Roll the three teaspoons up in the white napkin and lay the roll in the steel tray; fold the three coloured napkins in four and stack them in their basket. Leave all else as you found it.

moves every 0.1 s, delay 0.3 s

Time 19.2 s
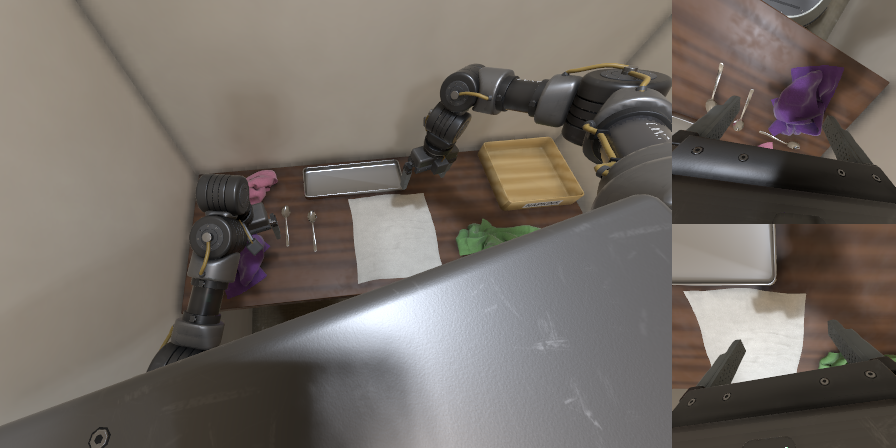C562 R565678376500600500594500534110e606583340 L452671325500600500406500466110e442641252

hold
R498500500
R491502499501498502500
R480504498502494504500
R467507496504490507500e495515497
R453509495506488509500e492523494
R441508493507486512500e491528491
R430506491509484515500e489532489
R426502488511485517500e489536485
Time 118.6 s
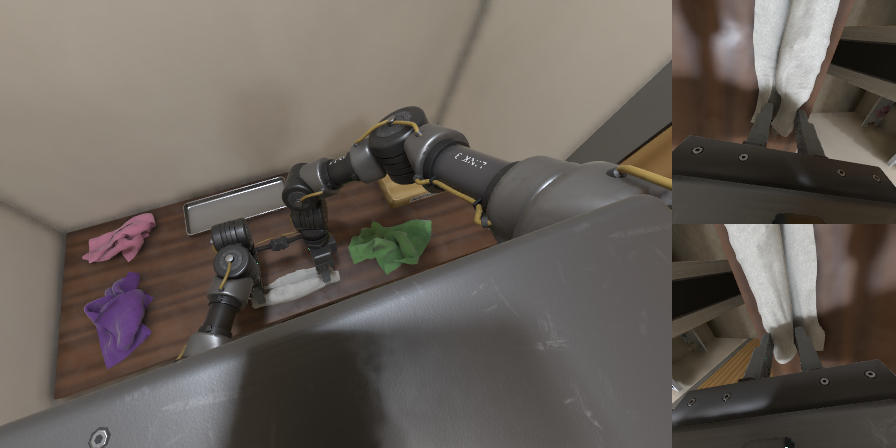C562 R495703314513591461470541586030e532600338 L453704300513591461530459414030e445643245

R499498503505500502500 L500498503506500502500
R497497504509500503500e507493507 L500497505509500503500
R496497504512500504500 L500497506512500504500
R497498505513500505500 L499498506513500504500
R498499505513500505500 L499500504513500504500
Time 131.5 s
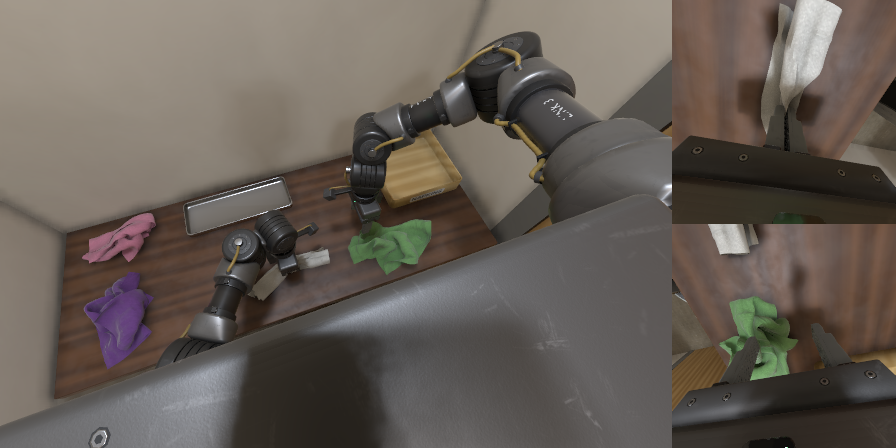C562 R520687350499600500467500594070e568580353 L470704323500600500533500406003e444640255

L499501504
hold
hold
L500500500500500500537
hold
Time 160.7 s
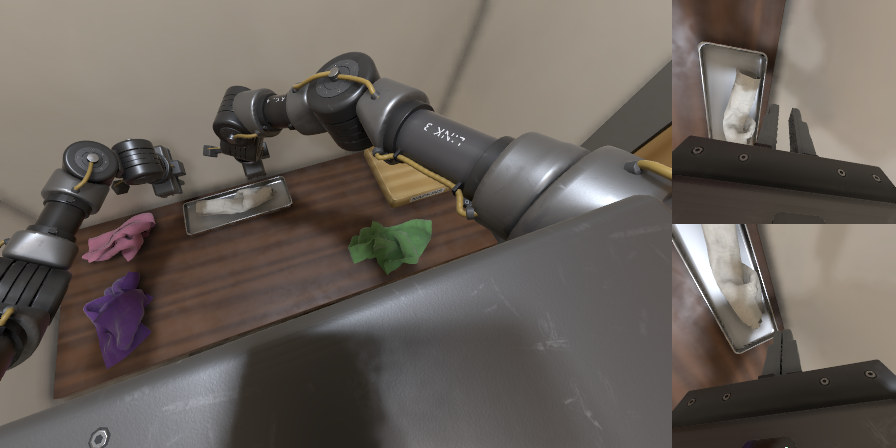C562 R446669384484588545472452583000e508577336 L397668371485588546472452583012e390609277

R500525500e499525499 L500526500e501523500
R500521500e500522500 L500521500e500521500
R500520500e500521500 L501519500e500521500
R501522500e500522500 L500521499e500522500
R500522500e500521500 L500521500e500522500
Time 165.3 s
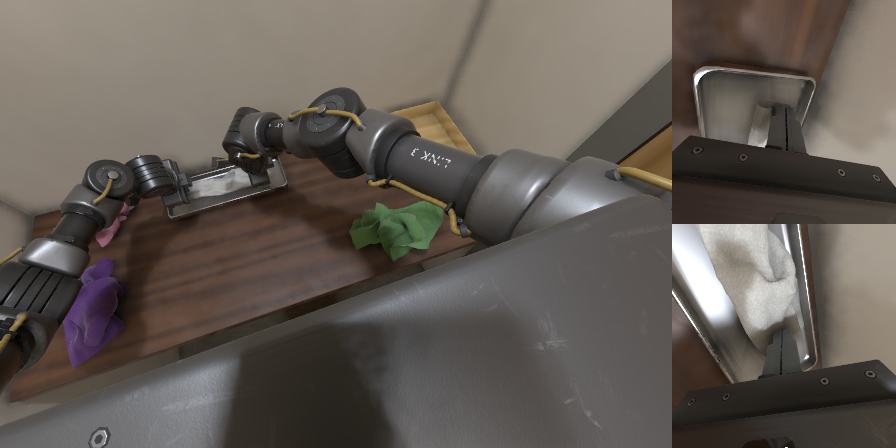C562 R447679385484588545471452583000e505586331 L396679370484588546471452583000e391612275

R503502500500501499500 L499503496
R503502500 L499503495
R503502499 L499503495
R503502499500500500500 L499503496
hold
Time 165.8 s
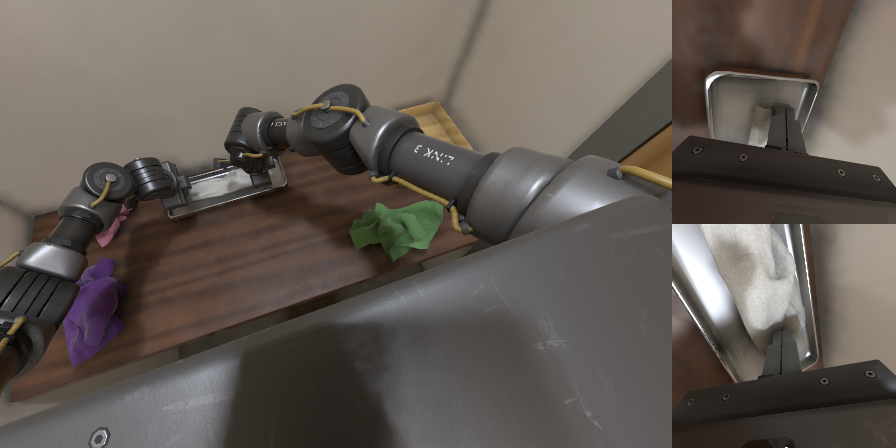C562 R448679385485588546472452583000e506585332 L396679368484588545471452583000e390612273

hold
hold
R501502501
R501502501500500499540 L499503499499500500540
R501500500500500499540 L499501499499500500540
R501496499500500499540 L499497499500500500540
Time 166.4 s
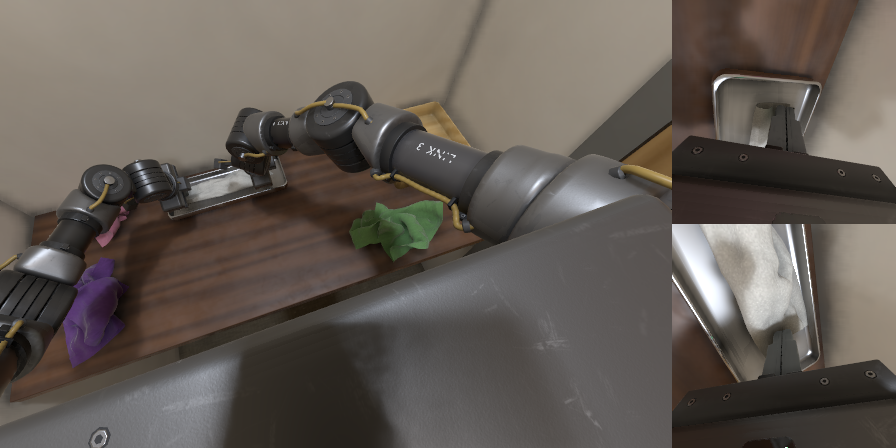C562 R448679385484588546472452583000e508585333 L396679367484588545471452583000e390613273

R502493498499499500540 L500493497500500500540
R502490496499499500540 L501489495499500501540
R503487495499500499537 L502486495499501501540
R501484494500500499500 L503483494500501500531
R500483492 L504483492500500500500
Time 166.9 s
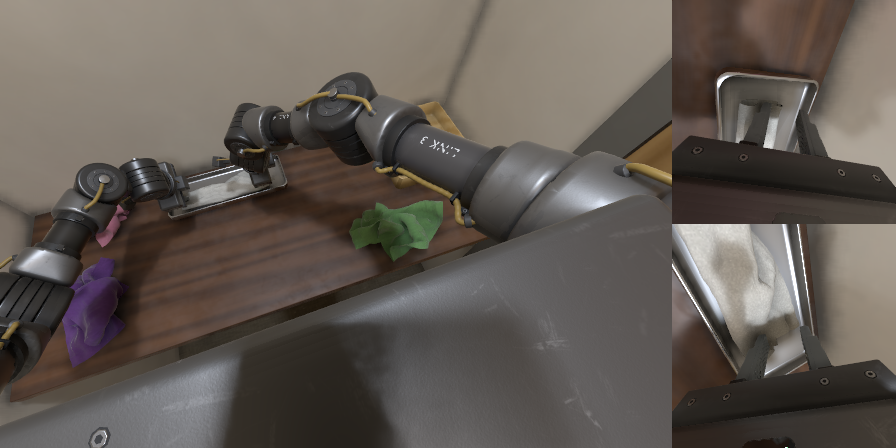C562 R449676384484588545471452583057e510582336 L396676366485588545471452583049e389613271

R498483490 L505484491
R498487491 L505487492
R498491493 L504491494
R498494495 L503494496
hold
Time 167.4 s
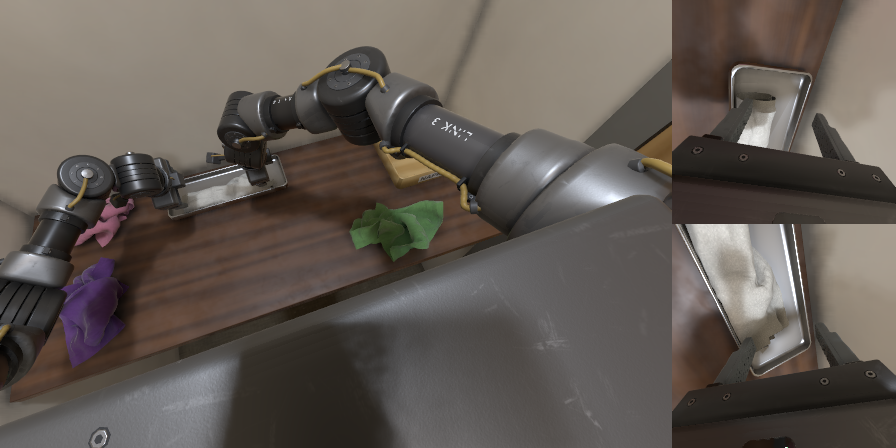C562 R449668380485588545471452583079e512576339 L398668362484588545472452583080e387613270

R500500499
hold
hold
R500497500497500500493 L501497500497500499493
R500492499494500500500 L502493500494500498500
R500487499490499500500 L502487500491500497500
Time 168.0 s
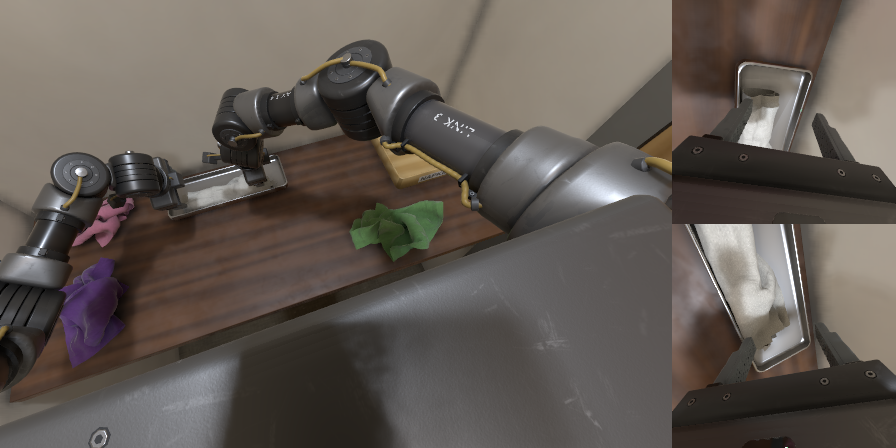C562 R448666378485588545471452583079e512575339 L399667361484588545472452583080e388613269

R500484499487499500493 L504483501489500496500
R500482499485499499500 L506481501487500495493e499456538
R500481498485499499493 L506481500486500495500e488436539
R499481497485499500500 L500480497486500496493e488429536
R499481497486499500493 L500481496486500495500e500437532
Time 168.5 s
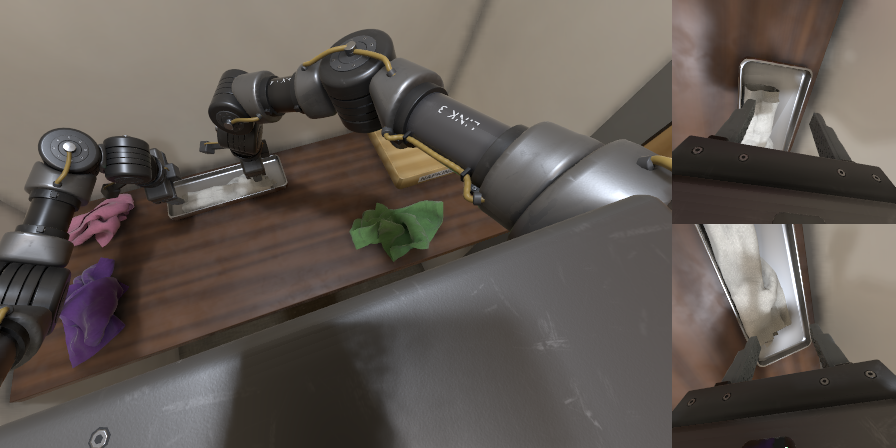C562 R448661378485594531470466589065e512570341 L400661361489594533470465589067e391603282

R500481496485499499500 L501480497486500495493e511443531
R501482497486499499500e469493477 L502481498486499496500e521452528
R500486497488500500500e472497478 L502483498489499496495e522463525
R499487499492500500500e480500482 L501487499492500497500e520475517
R499492499495499500500e490502489 L501493500e512486510
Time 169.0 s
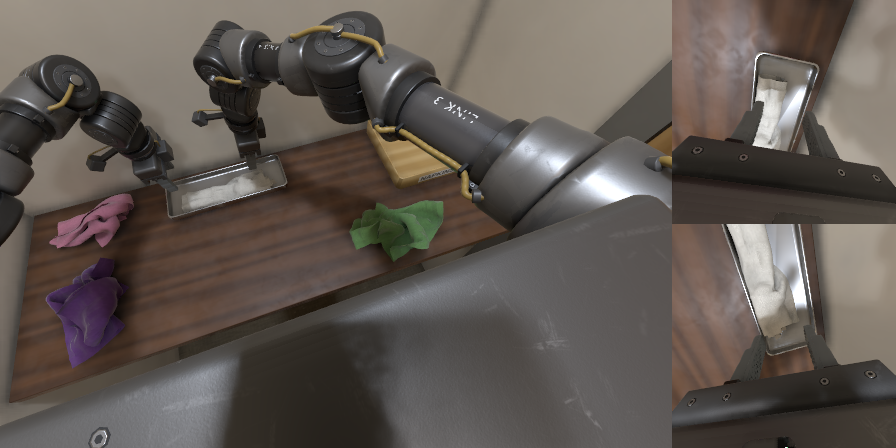C562 R448651376486599505468490594051e502565335 L402651360497599510468490594052e392572298

R500497499498499500497
L500500499
hold
L500500500
R500500499
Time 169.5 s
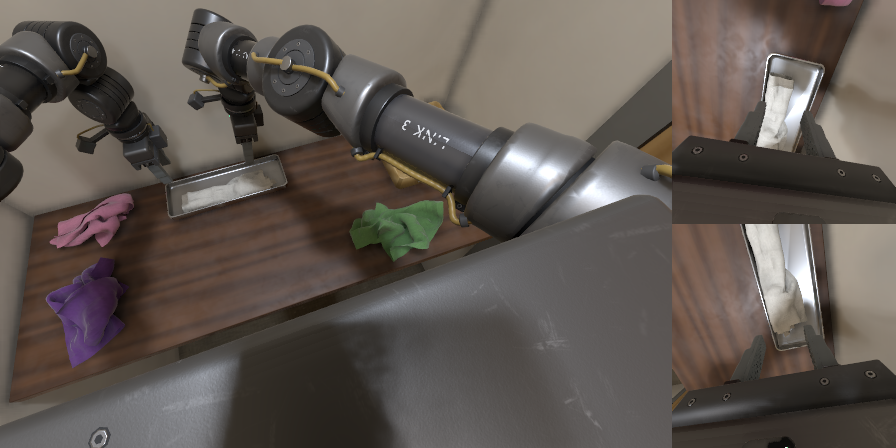C562 R448647376485599495467500594048e497565330 L402647360500600500468500595047e397565302

hold
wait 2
R500502500 L500502500
R500508500e500508500 L500508500e502508501
R500516500e500516499 L500516499e501517501
R500523500e500522499 L501524499e502522501
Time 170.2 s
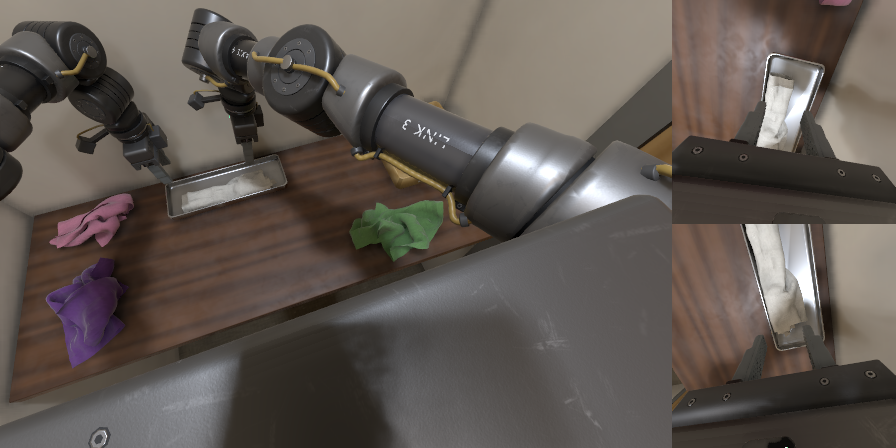C562 R448647376486599495467500594048e497565330 L402647360500600500468500595047e397566302

R500522500e500520500 L500522500e501520501
R500519500e500519500 L500519501e502517501
R500516501e500517500 L500515500e500516501
R500515500e500516500 L500515499500500500500e500516501
R500515500e500516501 L500515500e500516500
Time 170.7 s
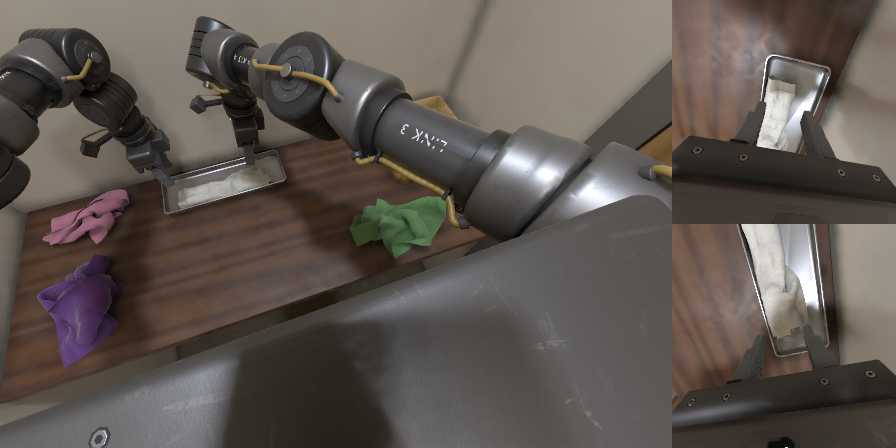C563 R448650376486599495467500594048e497567329 L402650360500600500468500595047e398567302

R500517500e500518501 L500517500e500518501
R500519500e500520500 L500519500e500519500
R501519500e500520500 L500519500e500520500
R500513500e500516501 L500513500e499516500
hold
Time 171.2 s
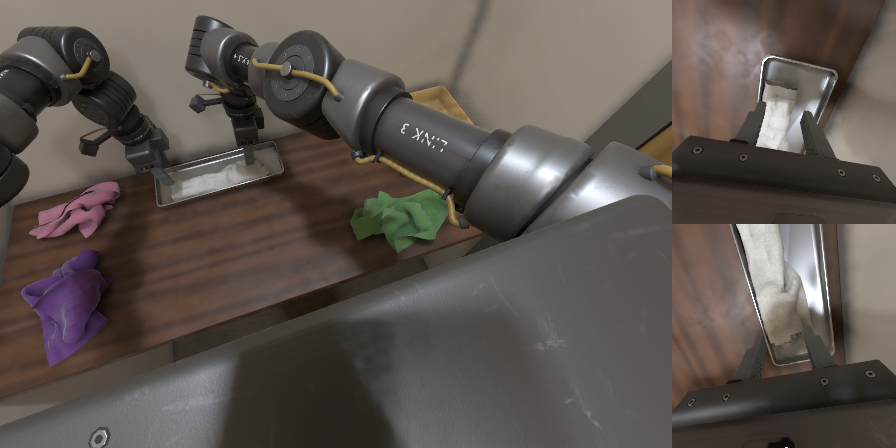C562 R448649376486599495467500594048e497567330 L402649360500600500468500595047e398568302

hold
R501499499
L501501499
hold
hold
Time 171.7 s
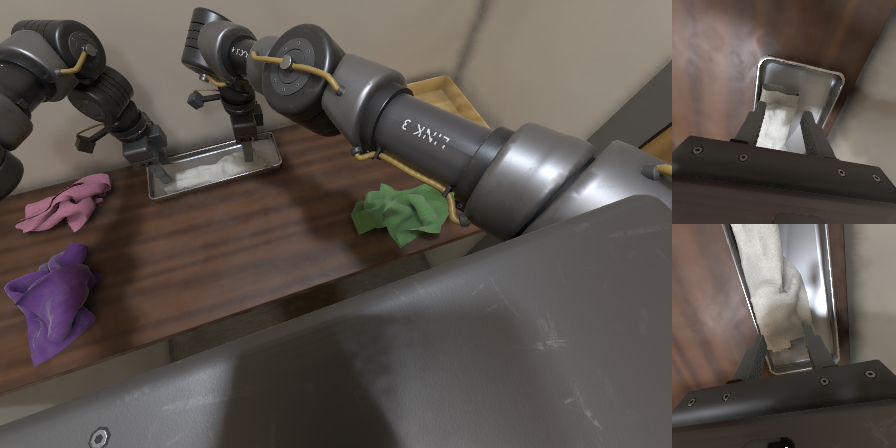C562 R448647376485599495467500594048e497565330 L402647360500600500468500595047e397566302

R500502500 L500502500
R500504500e502501502 L500503499
R500506499e503501503 L500506499
R501507500e503501503 L500508500e501500502
R500509500e502502503 L500510500e502500503
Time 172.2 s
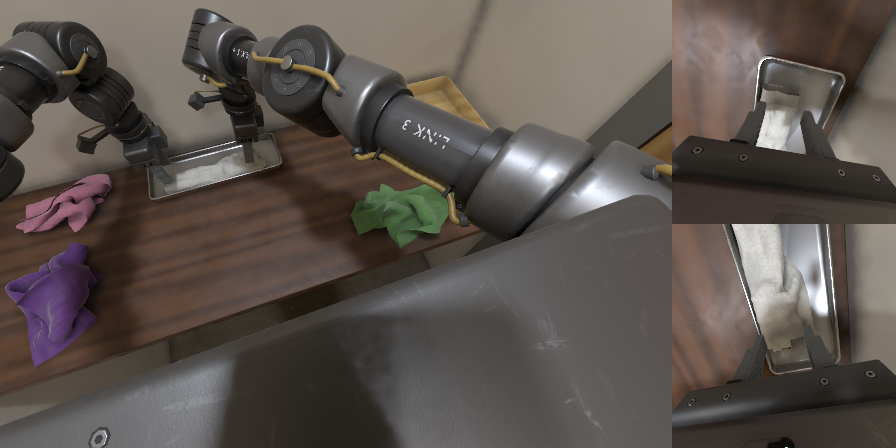C562 R448648376486599495467500595048e497565330 L402648360500600500468500595047e397566302

R501510500e502505501 L500510500e502501502
R501510500e501505502 L500510499e502504502
R500509500e501504501 L500510500e503503502
R501509500e501504500 L500510500500499500500e503503502
R501509500e501504500 L500510500e503503502
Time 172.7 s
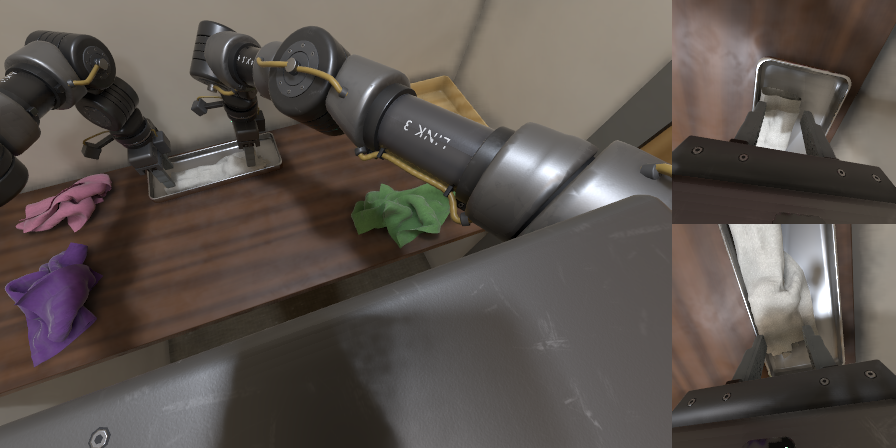C562 R448652376486599495467500594048e499567331 L402652360500600500468500595047e398567303

R501509500e502504501 L500508500500500500500
R500507500e501502502 L500506500
R500504500e502501501 L500504500
R500501500500501499500
hold
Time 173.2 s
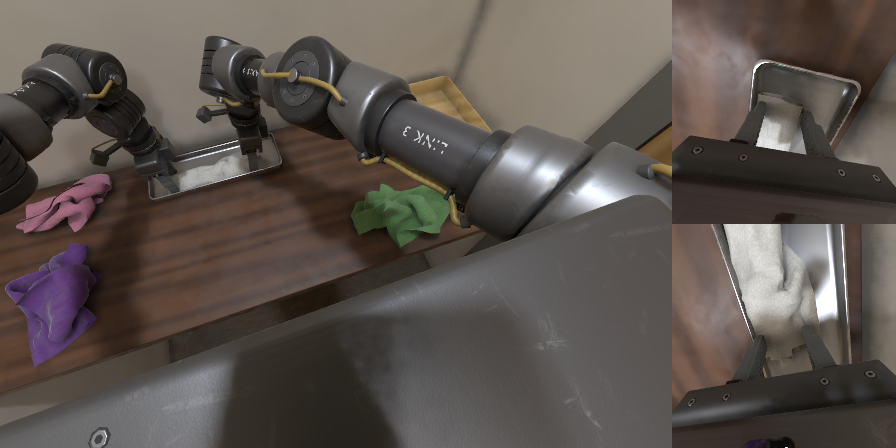C562 R448656376486599495467500594048e499569331 L402657360500600500467500595047e400568303

R500500500
hold
R500500500500500500493 L500500500500500500493
R500500500
hold
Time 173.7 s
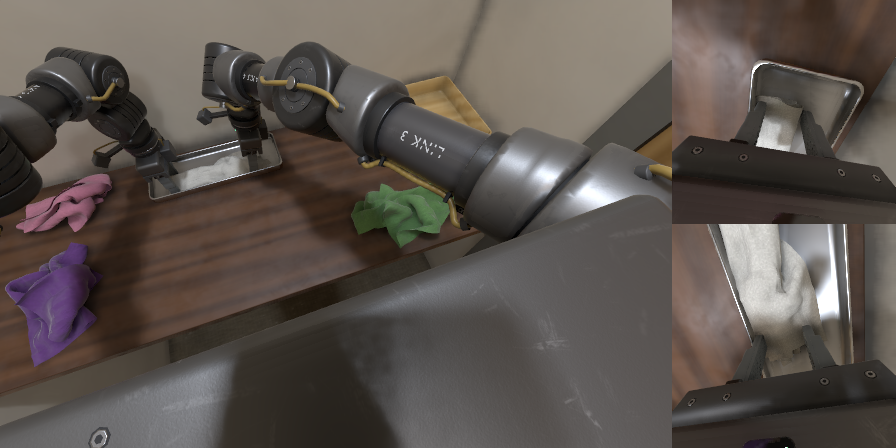C562 R448657376486599495468501595048e499569331 L402658360500600500467500595047e400569303

R500500500500500500493 L500500500500500500493
hold
R500500500501500500493 L501500500500500500493
hold
R500500500500500500493 L500500500500500500493
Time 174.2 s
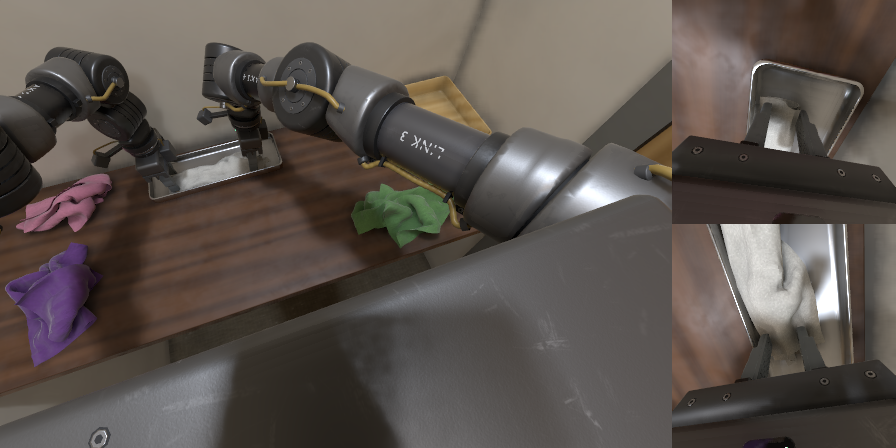C562 R448657376486599495468501595034e499570331 L402658360500600500467501595033e400569303

hold
R500500500500500500493 L500500500500500500493
hold
R500500500500500500495 L500500500500500500496
hold
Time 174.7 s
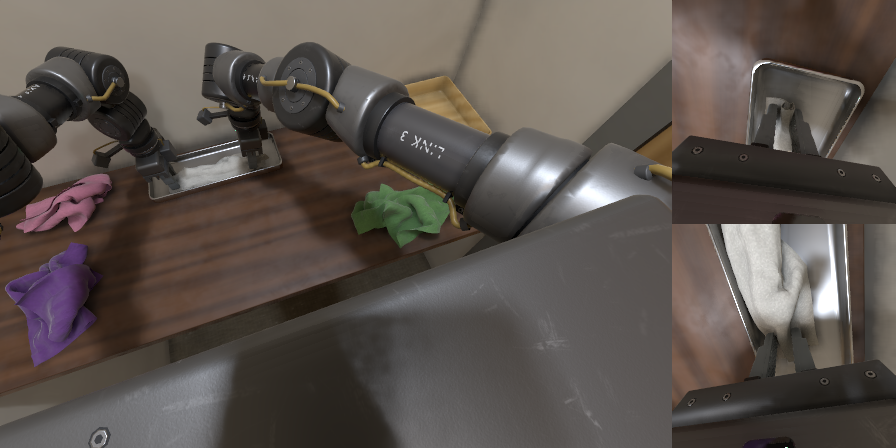C562 R448657376486599495468500595014e499569331 L402657360500600500468501595012e400569303

R500500500500500500497 L500501500500500500497
hold
hold
hold
R500501500500500500497 L500502500500500501497
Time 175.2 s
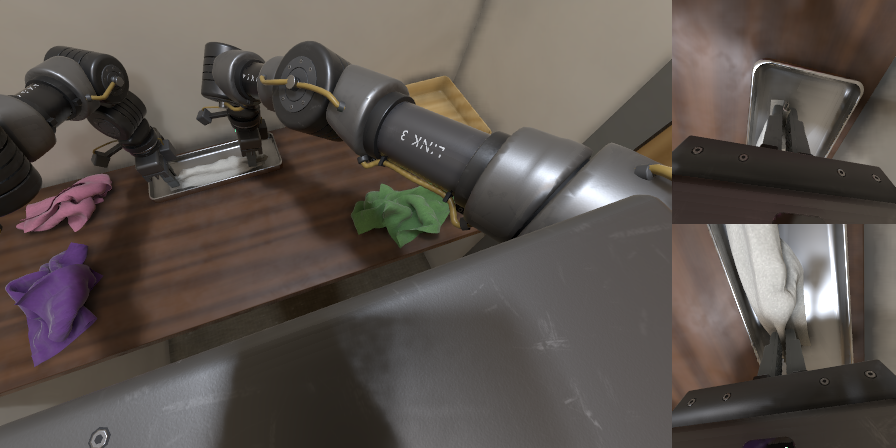C562 R448657376486599495468500595007e499569331 L402657360500600500467501595007e400569303

R500501500500500500504
R500502500500500500504 L500502500500500500500
hold
hold
L500501500500500500504
hold
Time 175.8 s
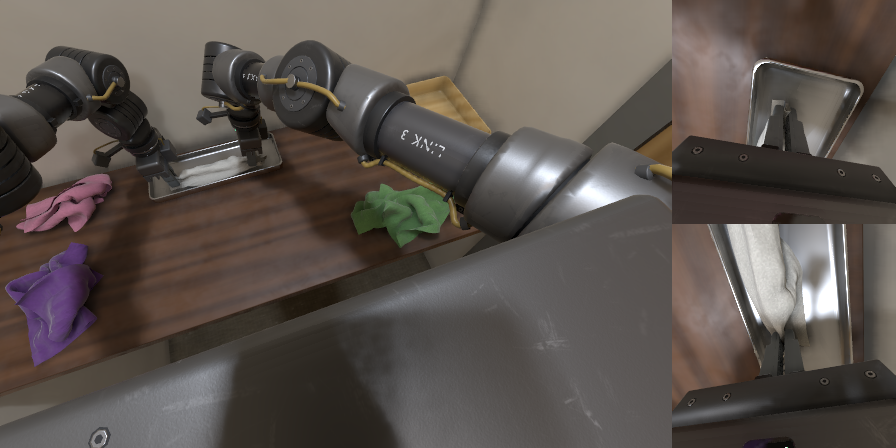C562 R448657376486599495468500595004e499569331 L402657360500600500467500595005e400569303

hold
hold
hold
hold
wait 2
R501498501 L499498501
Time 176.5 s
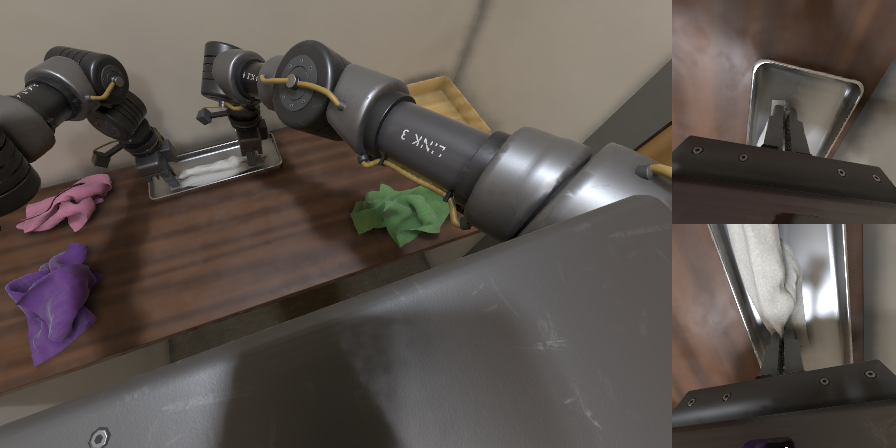C562 R448657376486599495468500595004e499569331 L402657360500600500467500594005e400569303

R500494502 L499494501e498491501
R500489502500499500500 L498488502e497485501
R501485502 L498483501e494482498
R501482502503500502500 L499481501503500501500e484482493
R501482501506500503500 L500481500507500503500e474484489
R500479501509500503500 L500481500509500503500
R500480500510500503500 L500481500510500503500
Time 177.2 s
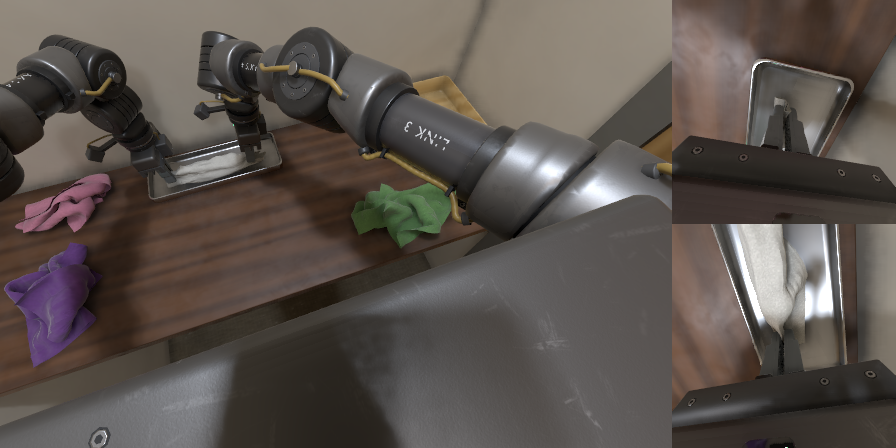C562 R448651377486599496467500594004e502563334 L401651361500600500467500595005e397561303

R500481498510500503500 L500482499510500503500
R501481499509500504500 L500481498510500503500
R501485498507500503500 L501485498508500503500
R501489498506500502500 L501489498505500502500
R501494499 L500494499503500501500
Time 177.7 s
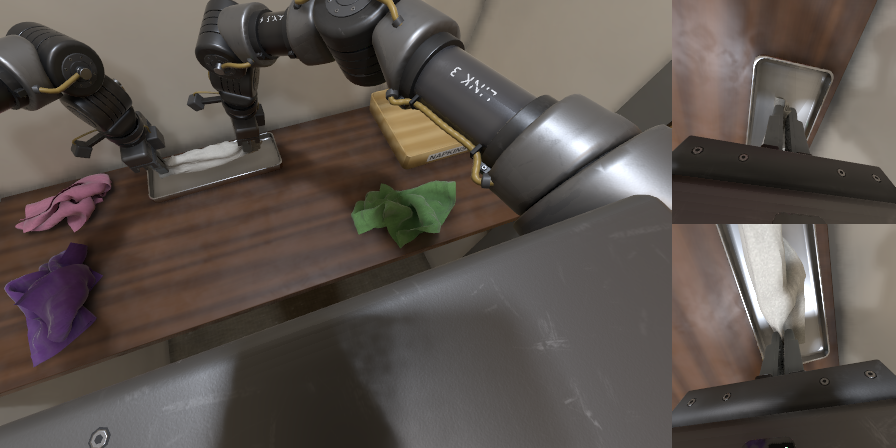C562 R448641377480597513468481593004e515552345 L402641361494598518468481593005e383556295

hold
hold
hold
hold
hold
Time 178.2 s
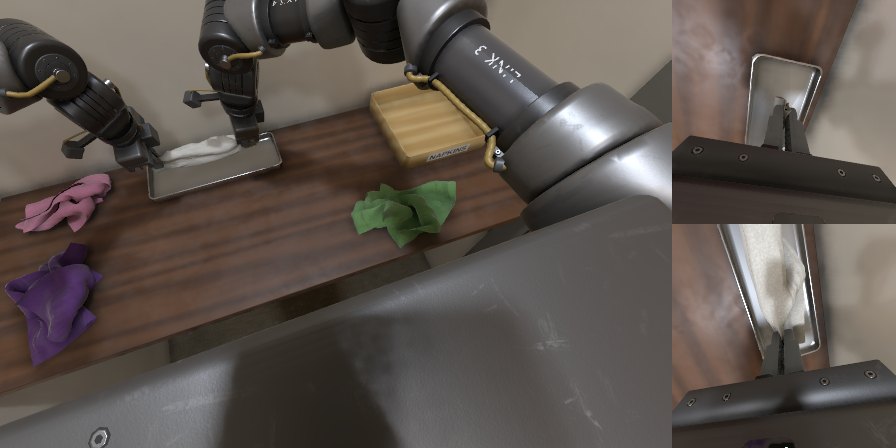C562 R448638376478596518468475592004e518549346 L402638360492597524468475591005e380555292

R500499500503500501500e504495502 L500500500503501501500
R500499500507500502500 L500499500506501503500
R500497500511500504500 L500498500510500504500
R500496501513500505500 L500496500514500505500
R500495501515500505500 L500496501515500505500
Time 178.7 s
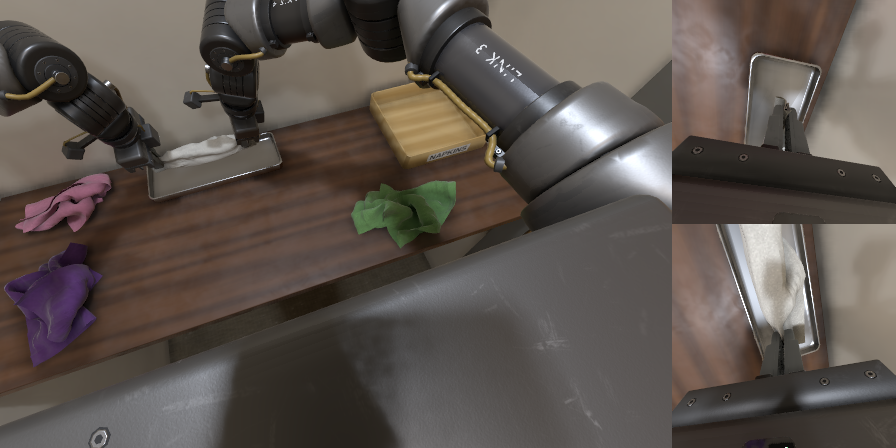C563 R448638376477595522469471590004e519548347 L402638360491596527469471591005e379555291

R500496501516500505500 L500496501515500505500
R500495501516500506500 L500496501516500505500
R500495501515500506500 L500495500516500505500
R500495500515500505500e499499499 L500495500516500505500e491506488
R500495500515500505500e496499498 L500495500515500506500
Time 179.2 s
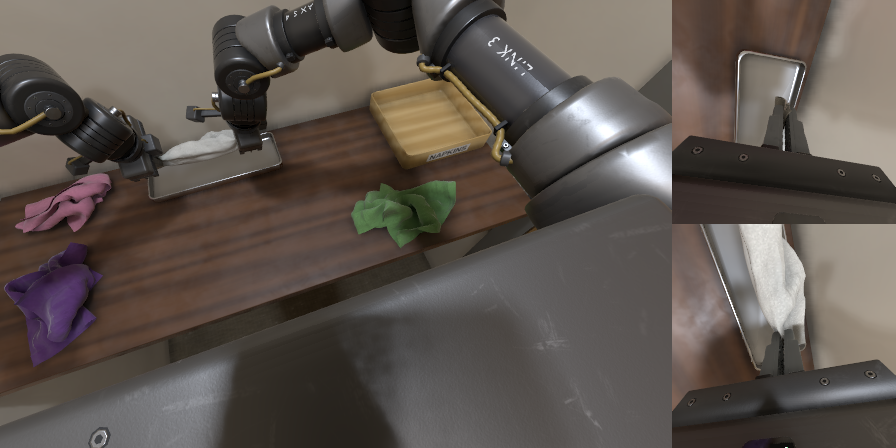C562 R448636377469584545472446580004e524547349 L402636361483585550473447580005e372558285

R499494500515500506500 L500495500515501506500
R500495500516500506500 L501495500515501505500
R500495500516500505500 L501495500516500505500
R500495499516500505500 L501494500516500505500
R500495499515500505500 L501494499516500505500e495499494
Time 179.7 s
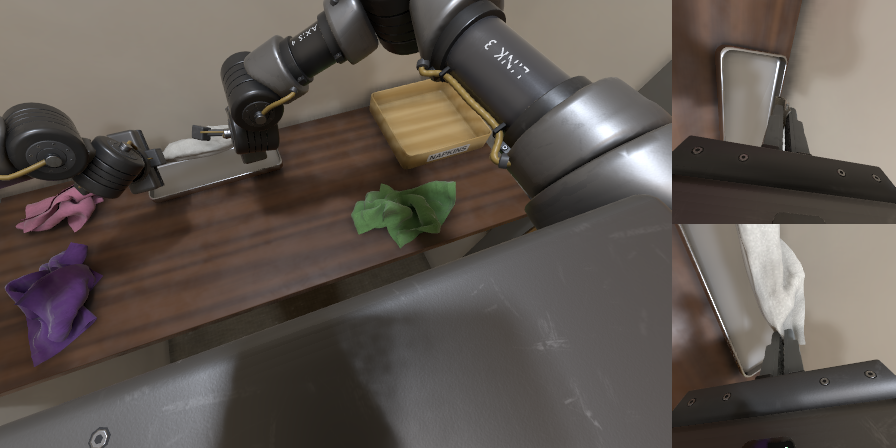C562 R448634377461565565479425562004e523549348 L402634361476566571479425563005e367562279

R500495499515500505500 L502494499515501505500e503483507
R500494500513501505500 L502495499513501505500e513477519
R501495500511501504500 L501494501512500504500e520481525
R501496499510500504500 L501494501511500503500e522493523
R500496499510500503500 L502495501510500502500e515517513
